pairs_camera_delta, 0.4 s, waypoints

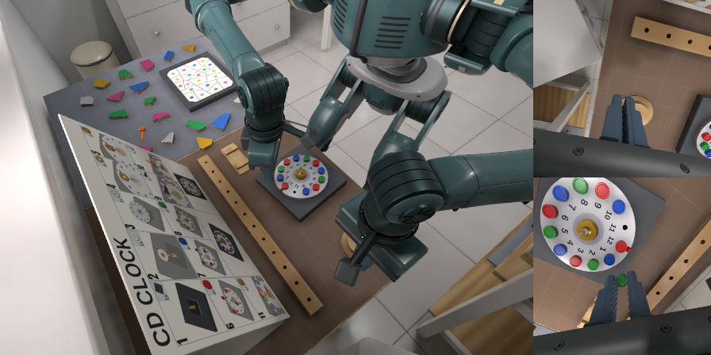R 5 -13 625, 6 58 81, -18 81 -56, 14. L 156 134 477, 6 59 80, -57 -64 51, 3. Base. Camera 1332, -6 -58 -81

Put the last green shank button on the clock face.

R: position x=+52 y=+22 z=-15 rotation rx=+0.0 ry=+2.7 rz=+3.3 grip=-14 | L: position x=+0 y=-1 z=+0 rotation rx=+0.2 ry=-0.1 rz=-0.1 grip=+3 | base forward=+0 left=+0 turn_left=+0.0
